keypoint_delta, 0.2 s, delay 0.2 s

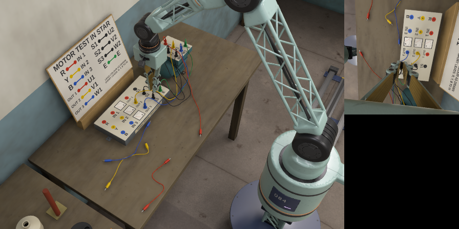R -94 1307 1200, 2 100 -1, -82 2 57, 10. Base. Camera 2281, 0 78 62, 100 1 0

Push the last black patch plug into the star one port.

R404512516547482572566481565 B500500500
